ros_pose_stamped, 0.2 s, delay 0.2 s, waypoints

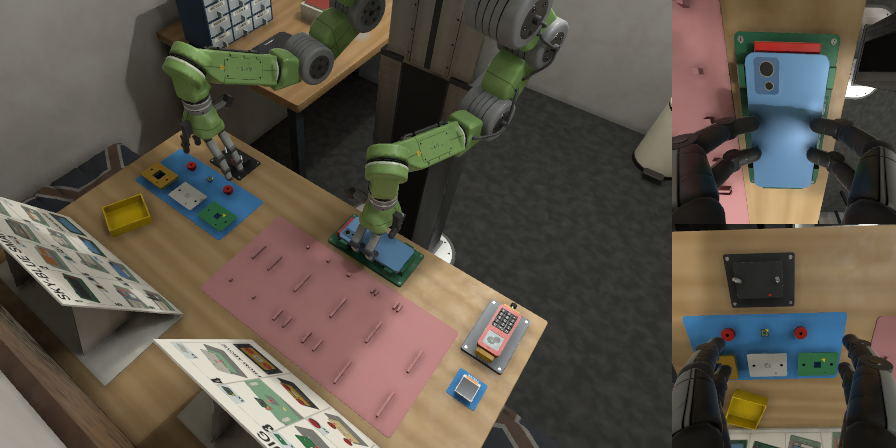R 425 -285 106, 0 0 -100, 0 100 0, 126, tips 18 -74 147, 18 74 147, -18 74 147, -18 -74 147. L 336 143 26, 0 0 -100, -100 0 0, 49, tips 18 33 132, 18 -32 132, -18 -32 132, -18 33 132. Base. Camera 894 444 889, -50 -37 -79, -61 79 1
right_pose: {position: {x: 0.4245, y: -0.2848, z: 0.1065}, orientation: {x: 0.000, y: -1.000, z: 0.000, w: 0.001}}
right_gripper: {position: 0.1261}
right_thumb: {thumb_x: 0.0184, thumb_y: -0.0738, thumb_z: 0.1467}
right_index: {index_x: 0.0184, index_y: 0.0737, index_z: 0.1467}
right_middle: {middle_x: -0.0184, middle_y: 0.0737, middle_z: 0.1467}
right_ring: {ring_x: -0.0184, ring_y: -0.0737, ring_z: 0.1467}
left_pose: {position: {x: 0.3357, y: 0.1433, z: 0.0257}, orientation: {x: -0.707, y: 0.707, z: 0.000, w: 0.000}}
left_gripper: {position: 0.0492}
left_thumb: {thumb_x: 0.0184, thumb_y: 0.0330, thumb_z: 0.1320}
left_index: {index_x: 0.0184, index_y: -0.0321, index_z: 0.1315}
left_middle: {middle_x: -0.0184, middle_y: -0.0320, middle_z: 0.1316}
left_ring: {ring_x: -0.0184, ring_y: 0.0331, ring_z: 0.1316}
base: {forward: 0.0000, left: 0.0000, turn_left: 0.000}

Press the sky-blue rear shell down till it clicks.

right_pose: {position: {x: 0.4255, y: -0.2842, z: 0.1062}, orientation: {x: 0.000, y: -1.000, z: 0.000, w: 0.000}}
right_index: {index_x: 0.0184, index_y: 0.0736, index_z: 0.1467}
right_middle: {middle_x: -0.0184, middle_y: 0.0736, middle_z: 0.1467}
left_pose: {position: {x: 0.3355, y: 0.1436, z: 0.0317}, orientation: {x: -0.707, y: 0.707, z: 0.002, w: -0.002}}
left_gripper: {position: 0.0499}
left_thumb: {thumb_x: 0.0184, thumb_y: 0.0329, thumb_z: 0.1326}
left_index: {index_x: 0.0184, index_y: -0.0338, index_z: 0.1325}
left_middle: {middle_x: -0.0184, middle_y: -0.0341, middle_z: 0.1325}
left_ring: {ring_x: -0.0184, ring_y: 0.0328, ring_z: 0.1327}
base: {forward: -0.0004, left: 0.0003, turn_left: 0.000}
